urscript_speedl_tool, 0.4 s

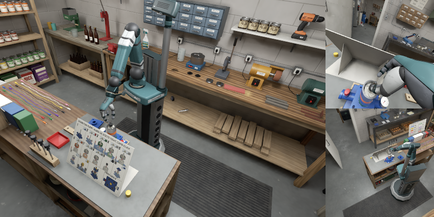R -269 759 832, 24 94 -22, -68 0 -74, 16, tips 15 25 124, 15 69 125, 7 43 73. Base. Camera 1008, 6 61 79, 100 -9 0

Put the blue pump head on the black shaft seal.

speedl(in_tool([-0.013, -0.001, -0.007, 0.00, -0.03, -0.02]), a=5)
rq_move(170)
set_thumb([0.000, -0.032, 0.000])
set_index([0.000, 0.033, 0.000])
set_middle([0.000, 0.000, 0.000])
set_base([0.000, 0.000, 0.000])
